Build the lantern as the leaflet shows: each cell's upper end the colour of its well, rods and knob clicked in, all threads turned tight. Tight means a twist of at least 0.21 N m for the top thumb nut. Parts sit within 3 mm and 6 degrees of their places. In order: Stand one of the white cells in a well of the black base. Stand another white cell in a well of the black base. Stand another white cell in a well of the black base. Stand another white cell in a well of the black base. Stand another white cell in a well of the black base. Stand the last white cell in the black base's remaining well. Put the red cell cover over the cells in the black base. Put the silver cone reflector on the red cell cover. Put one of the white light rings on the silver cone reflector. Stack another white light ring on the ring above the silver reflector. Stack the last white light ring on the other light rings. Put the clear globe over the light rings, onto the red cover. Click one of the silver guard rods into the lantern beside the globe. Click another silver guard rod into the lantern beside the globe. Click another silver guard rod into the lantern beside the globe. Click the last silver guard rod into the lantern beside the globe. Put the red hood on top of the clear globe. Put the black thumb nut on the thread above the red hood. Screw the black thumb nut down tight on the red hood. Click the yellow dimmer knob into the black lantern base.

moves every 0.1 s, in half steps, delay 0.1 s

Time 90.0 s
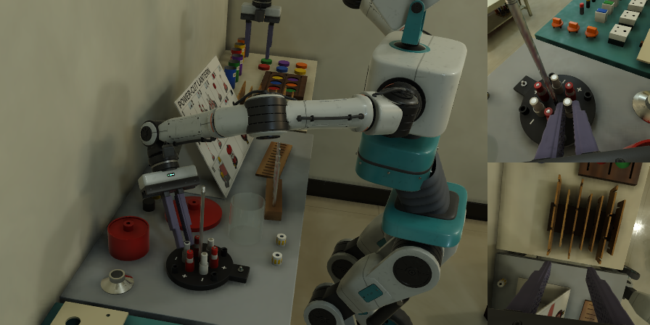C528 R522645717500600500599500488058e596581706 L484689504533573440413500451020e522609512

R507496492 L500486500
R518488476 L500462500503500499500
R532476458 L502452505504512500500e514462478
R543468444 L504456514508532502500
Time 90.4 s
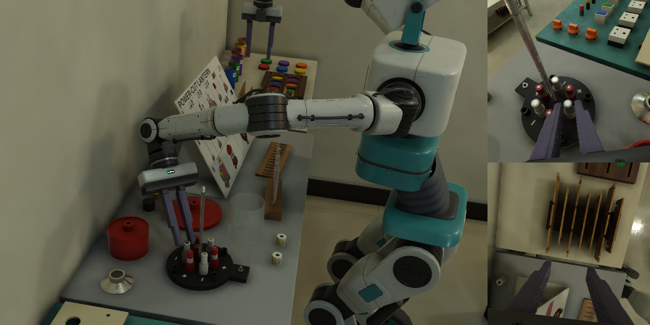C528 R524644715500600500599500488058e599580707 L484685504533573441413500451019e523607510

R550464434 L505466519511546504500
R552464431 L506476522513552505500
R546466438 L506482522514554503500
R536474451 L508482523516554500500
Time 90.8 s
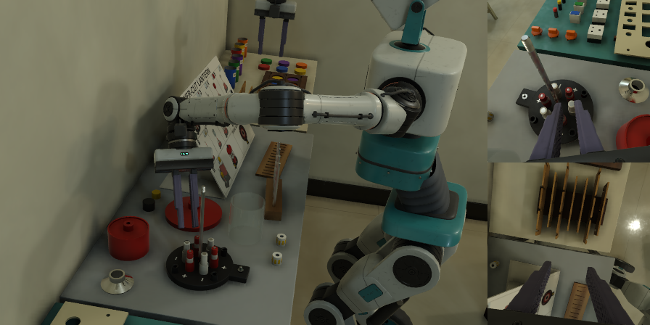C528 R534636701499600501599501488058e609573709 L485677508512579439402500481019e529599500

R524484470 L507482524517554498500
R510494487 L507482524515552497500
L507482524514552496500
R500500500 L507482524515554494500
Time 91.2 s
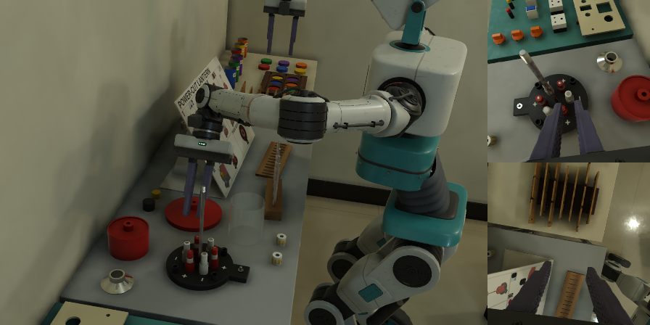C528 R539632694499600500599501488058e613570709 L487673513488586450403500523019e538599488

L507482524514554492500
L508482523512552491500
L509482525512552491500
L509484525510554490500
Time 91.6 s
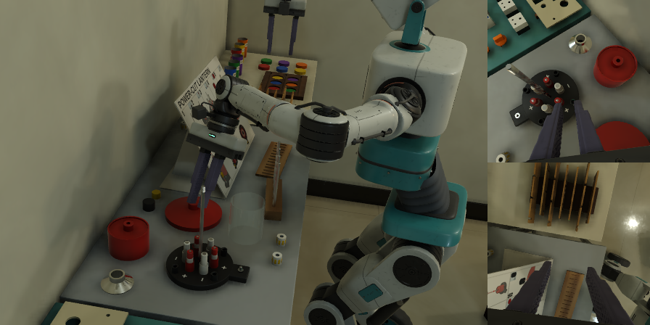C528 R540632693500600500599500488058e613570709 L489669518475591467420500560019e547603479

L510482524510554487500
L510482524510554487500
L508482523508554486500
L510482524506554485500
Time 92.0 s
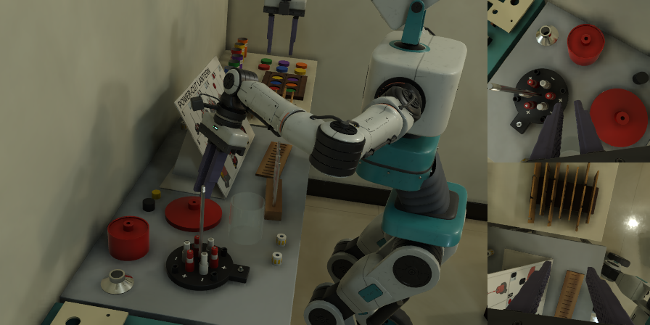C528 R539632694500600500599500488058e613570709 L491665524473595485451500587019e553607474

L509482525504554484500e503490499
L510482524503554486500e494486506
L510480524502554485500e492482507
L511482522500554484500
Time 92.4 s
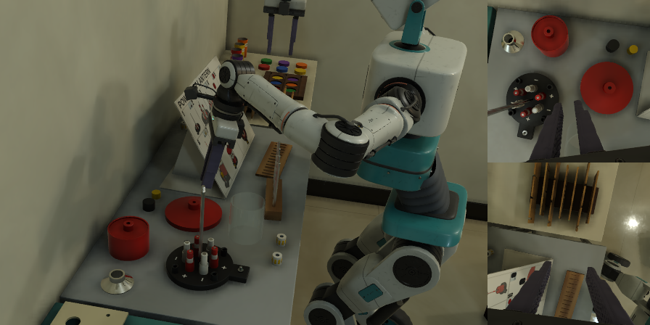C528 R539632694500600500599500488058e613570709 L493661529481598498491500600019e554605474

L511482522497554485500
L512482523496554486500
L511480522496554486500
L509482521494552485500
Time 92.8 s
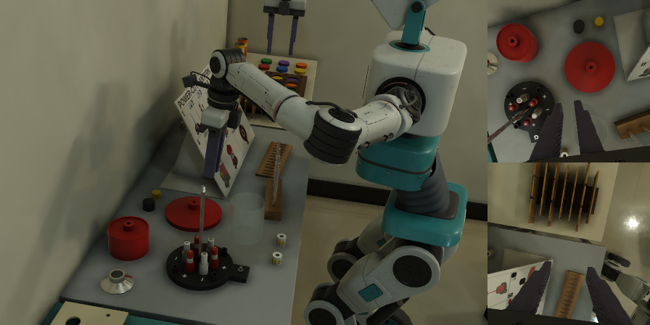C528 R539632694500600500599500488058e613570709 L495657534493600502532501595019e550601477

L506486517494540490500
L504494509497518496500
R500500500
hold
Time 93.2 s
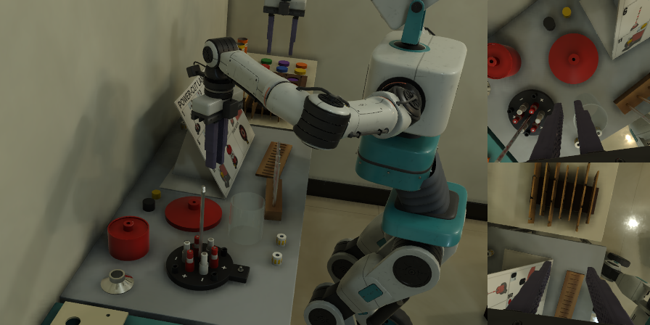C528 R539632694500600500599500488058e613570709 L497654538500600499557500582019e546597482

hold
B499500503
B499500513
B500500527
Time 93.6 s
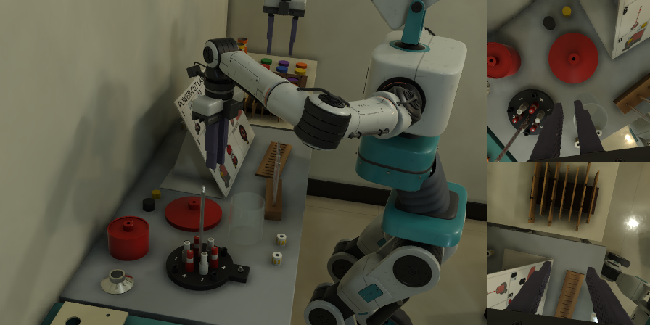C528 R539632693500600500599500488058e613570709 L497654537500600500557500582019e546597481

R499500497 L499500497 B501500540
B500500551
R499500497 L501500498 B500500561
B500500568
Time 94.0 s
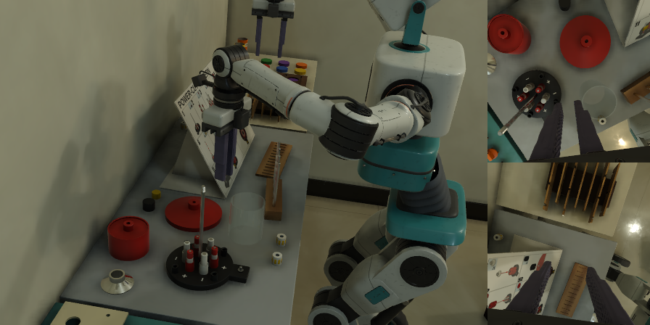C528 R528632682500600500600500500058e599570706 L504654522500600500547500588019e559597472

R498500499 L501500498 B500500571
R498500499 B500500572
B500500570
B500500565
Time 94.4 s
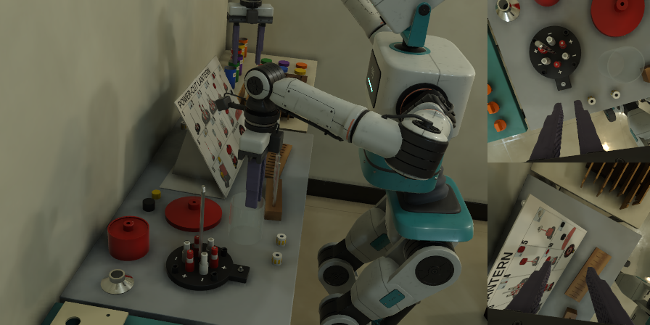C528 R510632658500600500598500521058e575570697 L522654497500600500527500596019e587597460

B500500557
B500500547
R501500503 L499500502 B500500536
L497500501 B500500523
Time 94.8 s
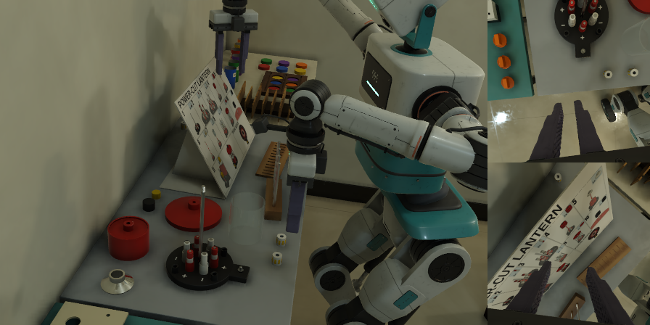C528 R500632635500600500592500538058e556570685 L541654479500600500509500600019e611597454

hold
R500500504 L499500502
L499500502
R500500500
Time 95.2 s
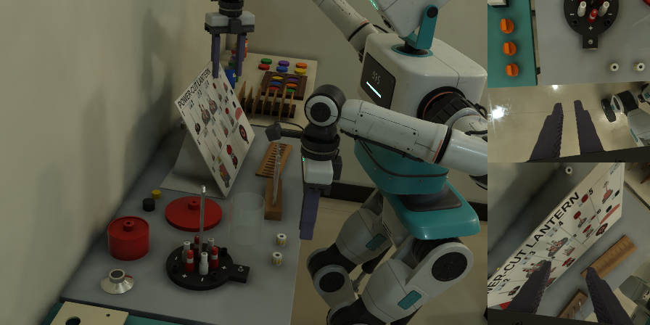C528 R499632631500600500591500542058e553570682 L545654476500600500505500600019e616597454

hold
L500500500
hold
hold
R507512520502484501478 L479494509501500503520
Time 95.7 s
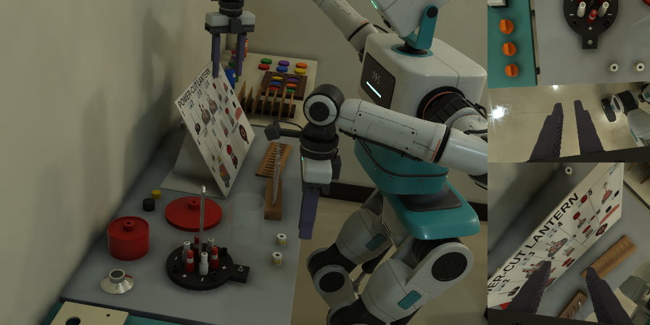C528 R499632631500600500591500542058e553570683 L545654476500600500505500600019e616597454

R514526544503468502500 L456486521501498507500
R519538565505454503500 L433476534500498512500
R525544575506446506500 L418470541500498516500
R525546578508444507500 L410470546502498517500
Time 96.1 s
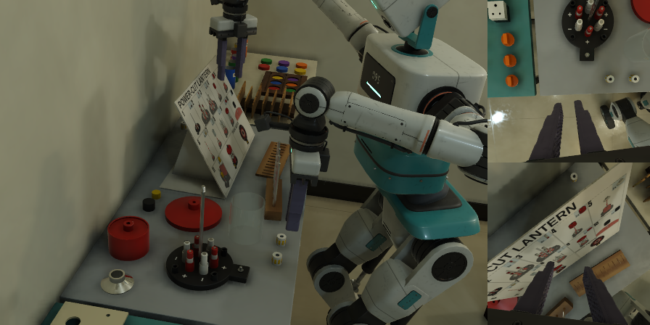C528 R501637639498600502580500561037e556574691 L536651480495600500504500600029e609593456

R525546578508442507500 L408470547501496519500
R525546578506442506500 L404474545499496518500e445468533
R526548576503442506500 L404478545499496518500
R525546578502442508500 L402486544501496519500
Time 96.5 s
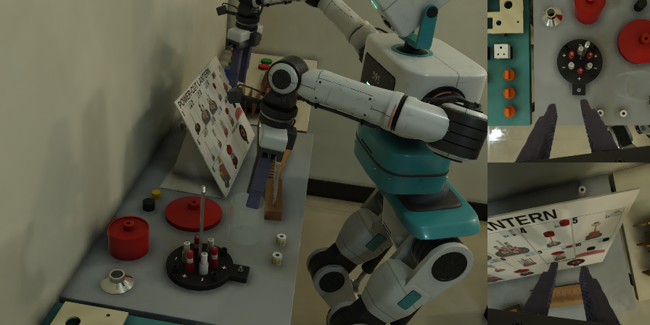C528 R507647656491599504546500589036e566585707 L516645490483599500502500600039e596587462

R524544577502442508500 L402498541501496519500
R516540578502442508500 L401512539499496518500
R506534576502442508500 L401522539499496518500
R489520574501442507500 L403534535499496518500
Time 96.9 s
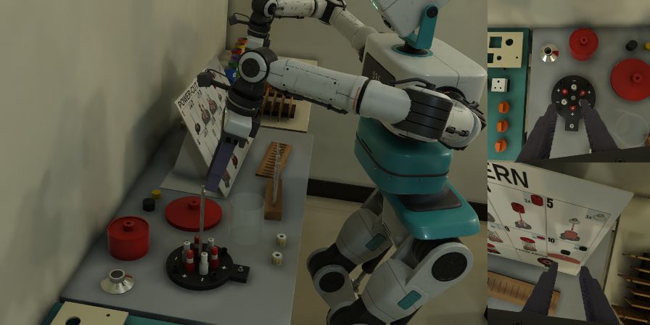C528 R512657674483599500503501600036e582602720 L494644500471596500498500600039e583585471

R471508573501442507500 L407546531499494518500e447516542
R450490570499444506500 L412556527499494518500
R432476565500446504500 L414562523498494515500
R414468555499448506500 L418566521499494513500
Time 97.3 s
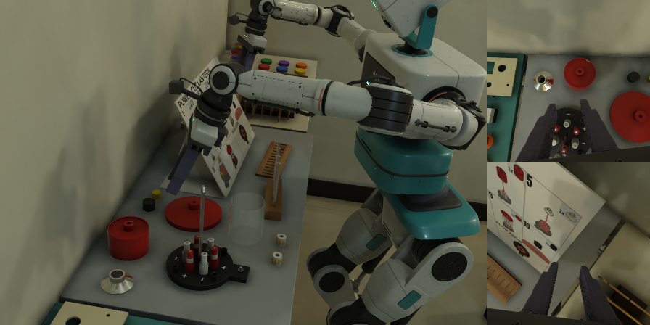C528 R506659690480597490461501592036e588610723 L473653508459591498495500600039e571589481

R407472544495452509500 L418566521498494515500
R411494528490460513500 L420566520497496514500
R416522511485466519500 L429566518498496512500
R425554491478472522500 L450560511500496509500
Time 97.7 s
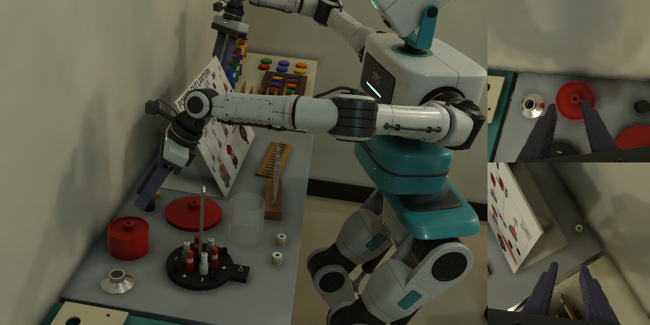C528 R487654700479595478431502572036e576601718 L455667513451587496491500600039e559599493

R435576473473478524500 L475550504499498506500
R443588462472486526500 L489532499
R449590456476494523500 L497514498
R453582444490508510500e470522484 L500504500
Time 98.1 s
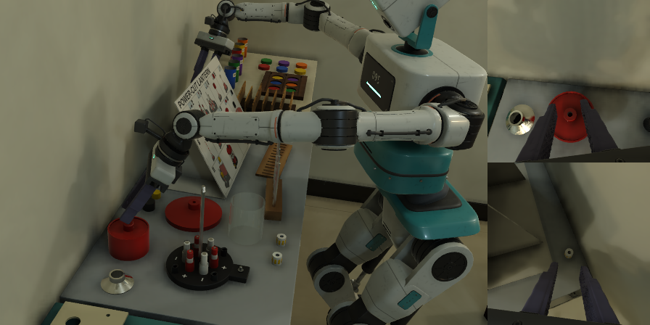C528 R473669695469585457419501559036e567606714 L448678515447585494489500599039e555607500

R456570435504520497500e467504477
R469560444508520493500e471498477
R484554466507514495500 L501502498
R494536485504508497500 L500500500
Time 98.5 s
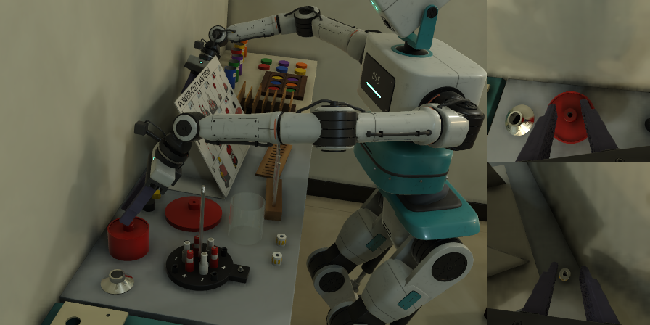C528 R463685684464584459425500567036e560609709 L448679515447585494489500599039e555607500

R500518496
R501506498
hold
hold
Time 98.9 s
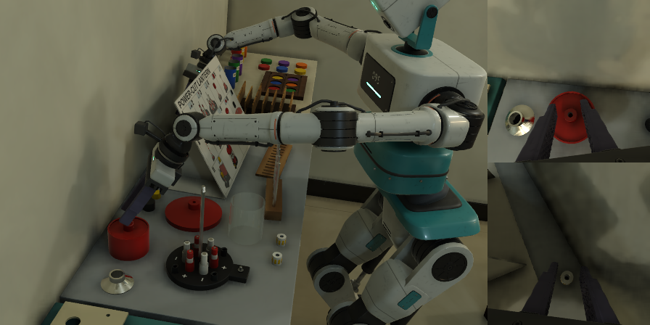C528 R463691682463585462428500569036e559610708 L448679515447585494489500599039e555608500

hold
L502514501
L502530501
L500534500
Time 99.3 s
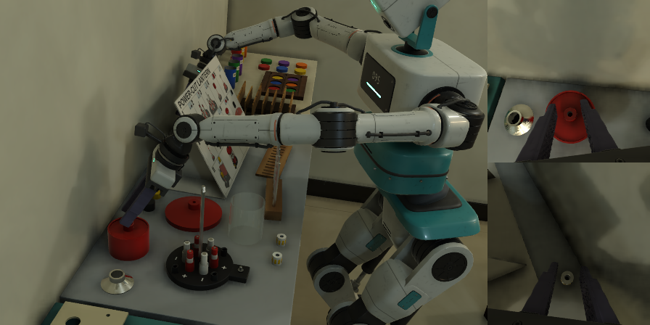C528 R463691682463585462428500569036e559610708 L448681515447585494489500599039e555608500

L500526500
L500514500
hold
hold
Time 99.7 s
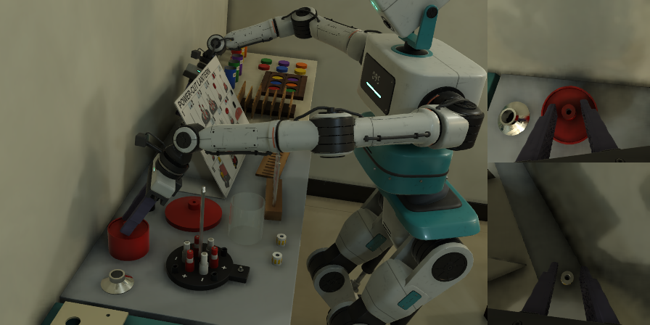C528 R463691682463585462428500569036e559610708 L448686515447585494489500599039e555611500

L500498500501500498460
hold
L500500500500500500500
hold
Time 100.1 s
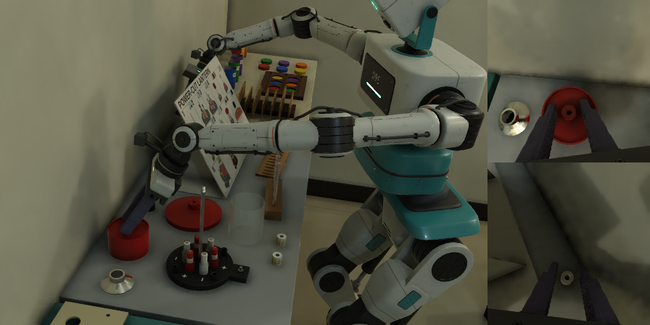C528 R463691682463585462428500569036e559610708 L448685515448585495489500599039e554611501

L501500498
hold
L500496500
L502476501
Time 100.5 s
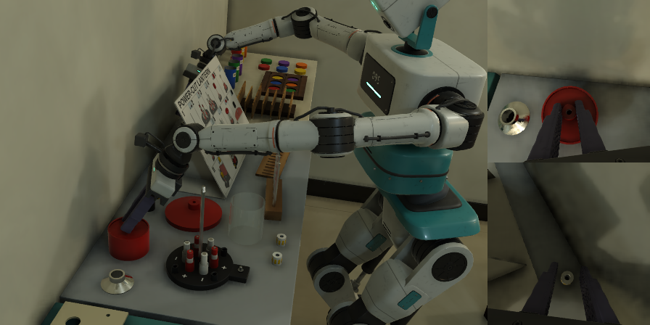C528 R463691682463585462428500569036e559610708 L448686515448585495489500599022e555611500

L506450501
L521434503
L536428509500498500500e523438467
L547428510e528434465
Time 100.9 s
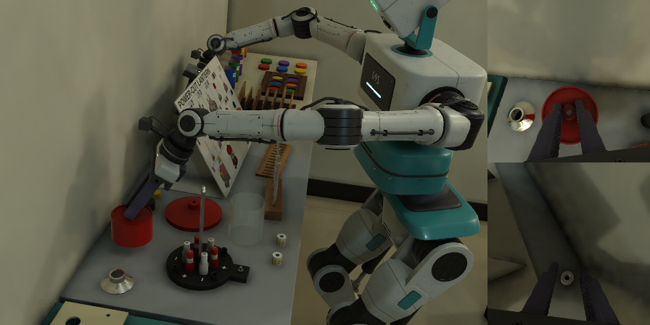C528 R463691682463585462428500569036e559610708 L452674516447585494489500599022e556605497

L551430510501498498500
L551432510501498498500
L551430510
L553430511501498498500
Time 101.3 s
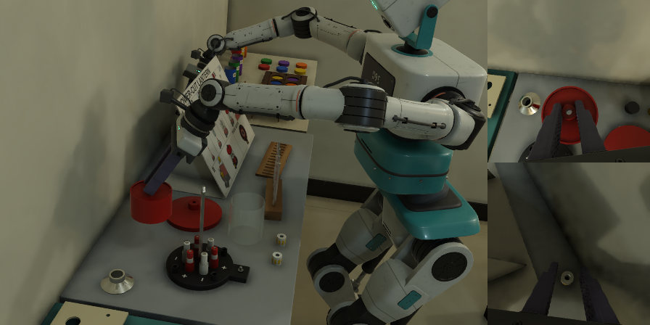C528 R463691682463585462428500569036e559609708 L463659518447585493487500599022e563592489

L553430511
L551432512500498500500
L551432512500498500500
L553430511501498498500
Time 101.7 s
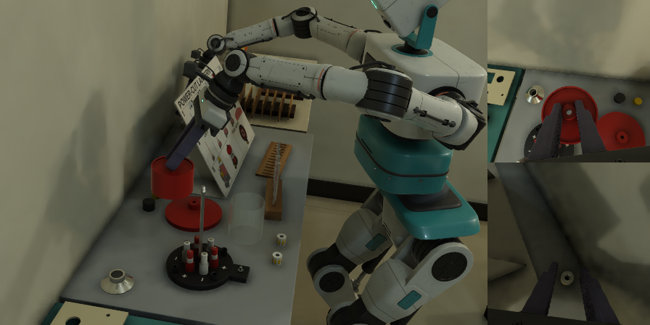C528 R463691682463585462428500569036e559609708 L474643520447585493486500599022e571582484

L551432512501498498500e533460493
L543442510
L535454508498498499500
L519474503
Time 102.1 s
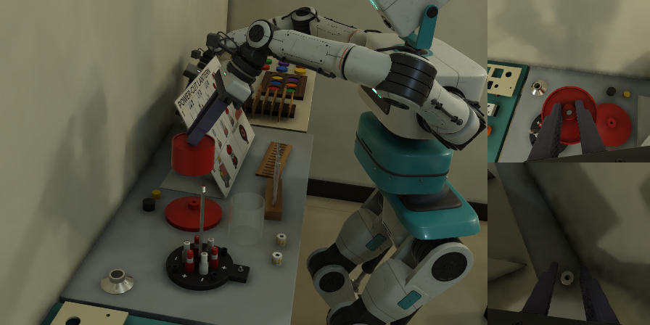C528 R463691682463585462428500569036e559609708 L485630523448585492485499599022e579575482

L504492500
hold
hold
L505500478
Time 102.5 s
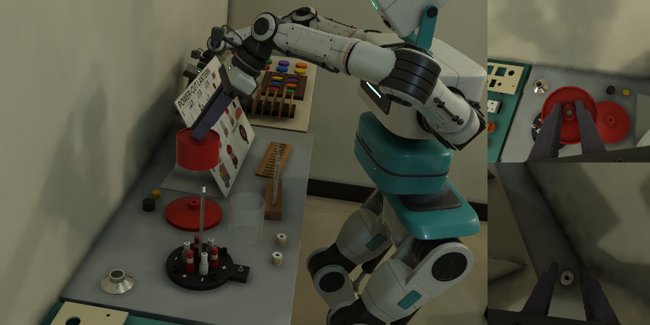C528 R463691682463585462428500569036e559609708 L486628523448585492484500599022e580573482

L512500454
R500500500 L516500434
L518502426
L516506431
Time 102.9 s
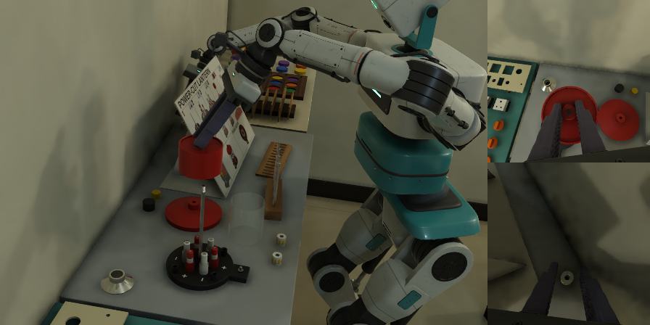C528 R463691682463585462428500569036e559609708 L489628512448585492484500599022e585575476

L513514443
L509536466
L503554486e507516488
L500558496e499514493
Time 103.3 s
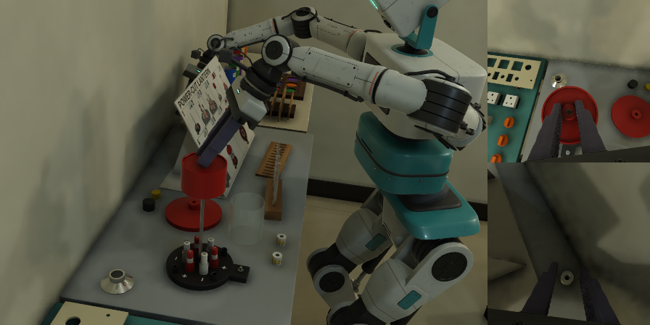C528 R463691682463585462428500569036e559609708 L491633501448585492484500599022e591580469

L500552500e497514494
L500544500
L500538500
L502546501
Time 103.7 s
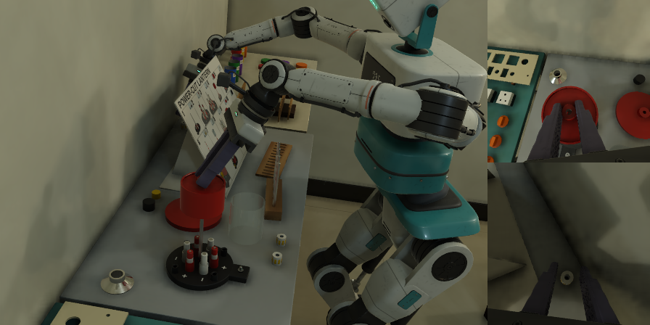C528 R463691682463585462428500569036e559609708 L491645501448585492484500599022e590583467

L500560500
L500568500
L500570500
L500570500e488520500
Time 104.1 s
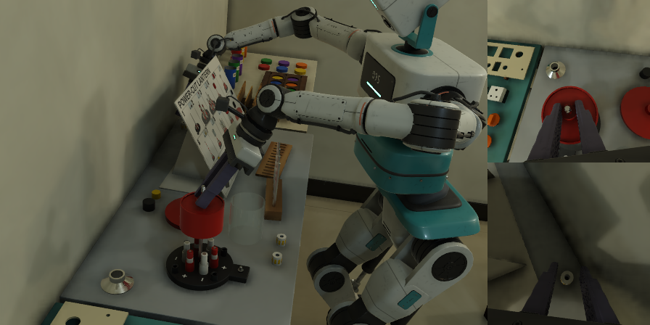C528 R463691682463585462428500569036e559609708 L491658501448585492484500599022e588588466

L500570500e487518502
L500566500
L502560501
L502546501
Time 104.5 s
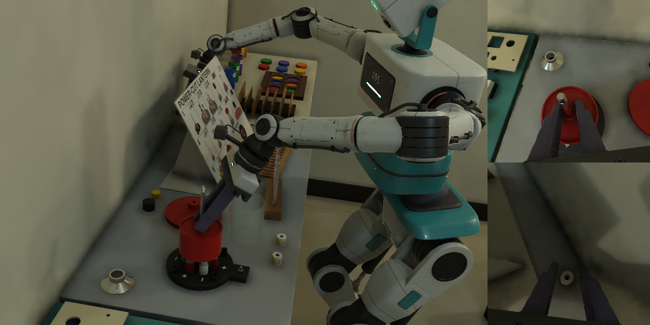C528 R463691682463585462428500569036e559610708 L491673501448585491484500599022e586593466

L500532500
L500524500
L500522500
L501512498
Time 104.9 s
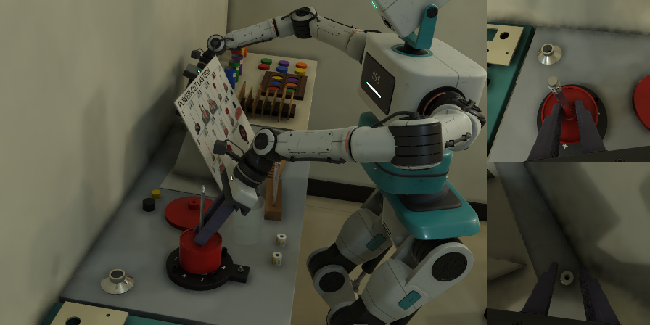C528 R463691682463585462428500569036e559610708 L491681501448585492484500599022e584596466

L501504498
hold
hold
L500500500500500500510
hold
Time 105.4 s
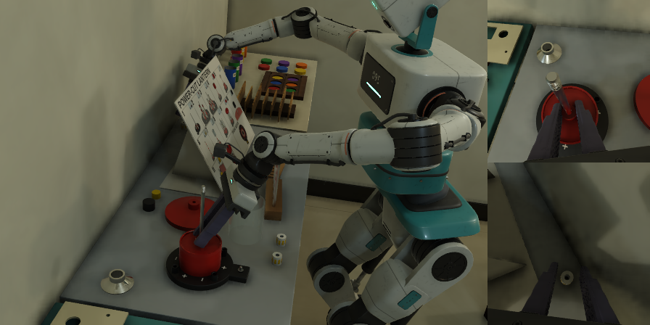C528 R463691682463585462428500569036e559610708 L491682501448585492484500599022e584597466

hold
hold
L511492501
L529478505
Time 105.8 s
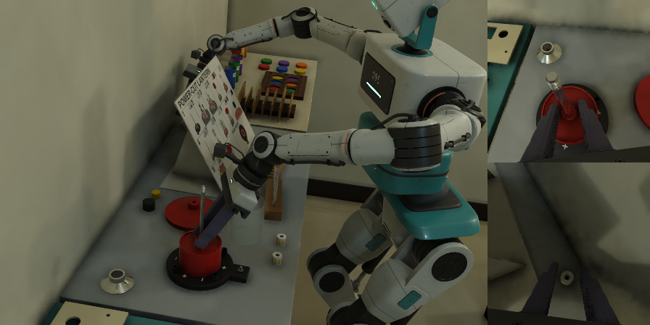C528 R463691682463585462428500569036e559610708 L491681501448585492484500599032e584597466

L545460497499504502514
L553442483500510504500
L552432467501516507500
L543430455500520509500
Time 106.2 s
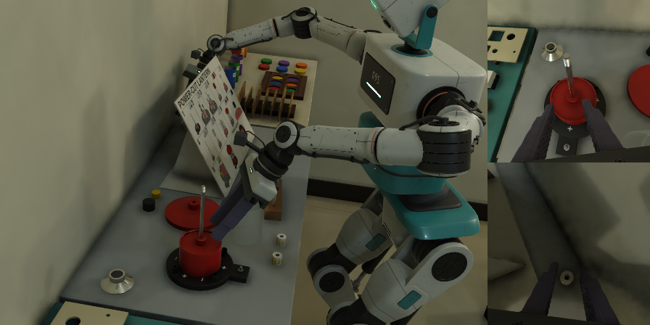C528 R463691682463585462428500569036e559610708 L501671499445583494489500599046e594596461

L516440454498520512500
L486454460499518513500
L450470466501512514500
L419484473500508516500
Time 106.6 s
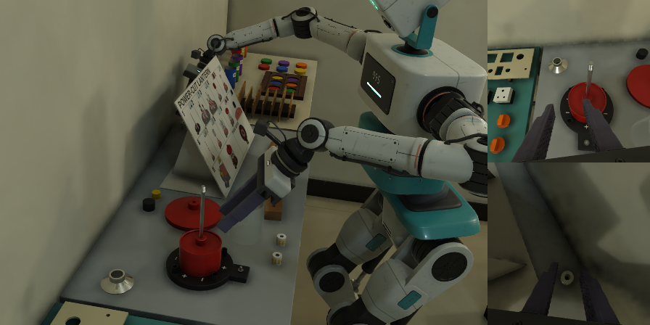C528 R463691682463585462428500569036e559610708 L502659490437578502503499600046e611599454

L400494479499506518500e448488515
L393494479501506519500e441488520
L393494479501504519500
L393498479501504519500
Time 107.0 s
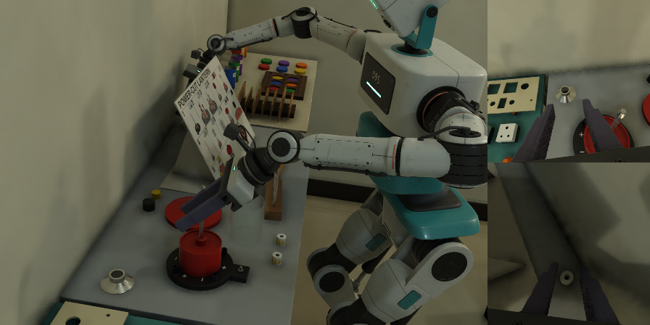C528 R463691682463585462428500569036e559609708 L480657485428569506508500600046e601598457

L395508483502504517500
L402524487501504514500
L416548495501504507500
L435576505499504497500
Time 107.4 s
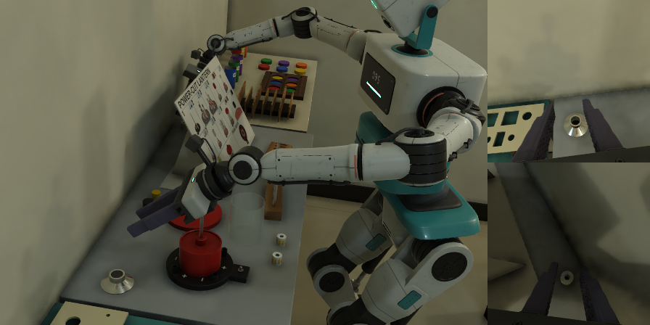C528 R463691682463585462428500569036e559609708 L458661482421561510512500599046e586602464

L454594513498504492500
L468600517499502490500
L481592514499502490500
L490576510
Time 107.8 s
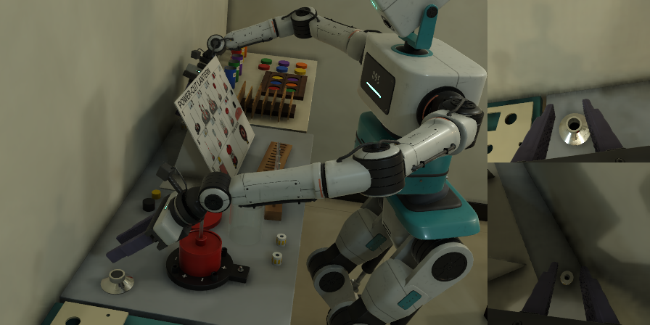C528 R463691682463585462428500569036e559609708 L449680484426566512515499599046e573614473

L495550504499500497500
L499524502
L499508502
hold
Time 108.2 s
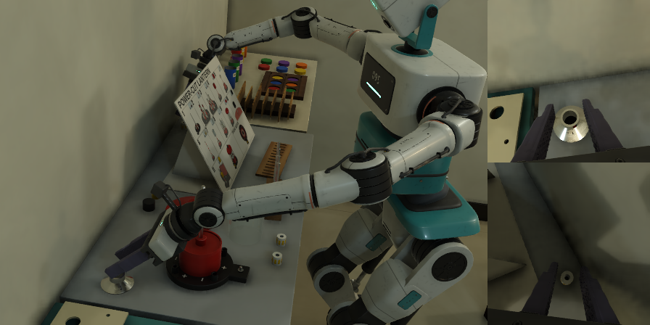C528 R463691682463585462428500569036e559609708 L448689485427567512515500599046e569621477

L500502500
hold
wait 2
L498510499
L497520496
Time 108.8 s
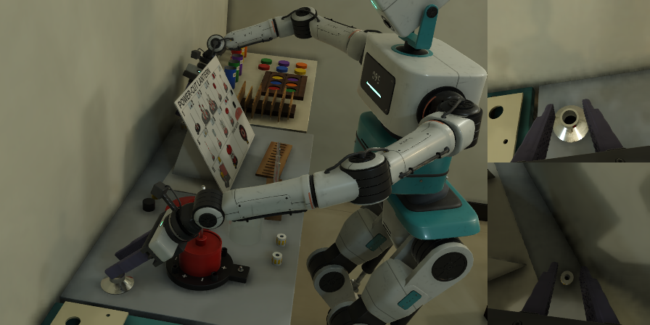C528 R463691682463585462428500569036e559609708 L448690485427567512515500599046e569622478

L498524499
L501518498
L500512500
hold
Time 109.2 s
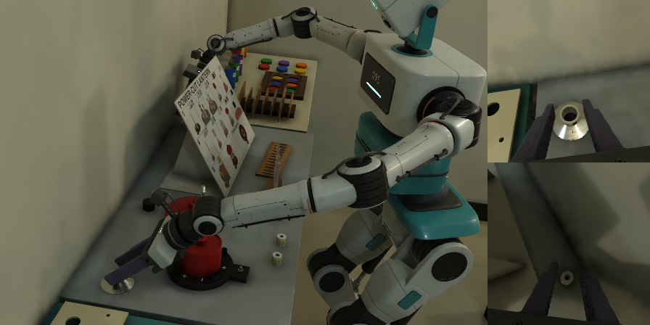C528 R463691682463585462428500569036e559609708 L448694485427567512515500599046e569625479

hold
L500498500499500502460
L500498500499500502460
L500500500500500500460
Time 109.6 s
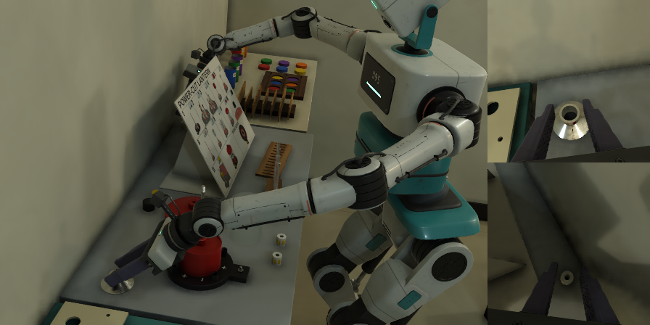C528 R463691682463585462428500569036e559609708 L448695485427567511515500599046e569625479

L500500500501500498460
L502500501500500500490
L502500501500500500490
L500496500500500500490
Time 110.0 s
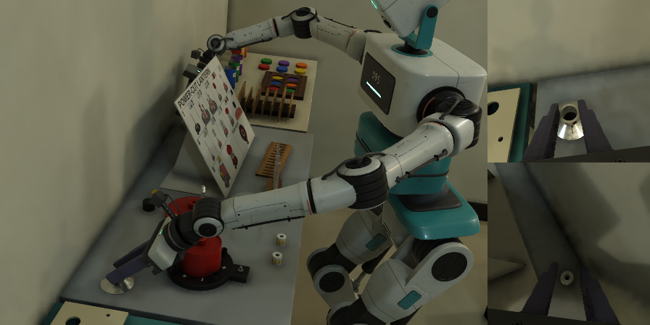C528 R463691682463585462428500569036e559609708 L448695485427567511515500599031e569625479

L500476500
L507454499
L530436496500504500500
L551426494500506500500e551436446
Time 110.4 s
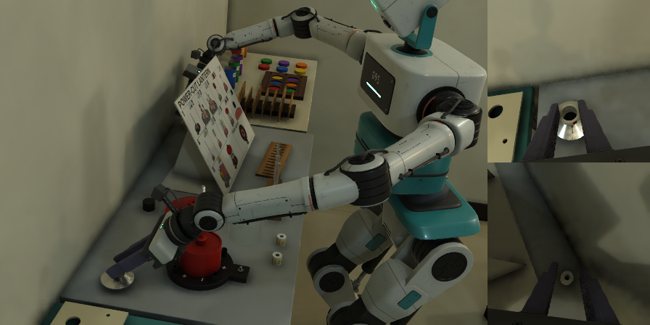C528 R463691682463585462428500569036e559609708 L449689485426567511515500599031e570621477

Re499496497 L562420495501510498500e562438445
L565416502501514498500
L561414509501516498500
L555406512500518500500
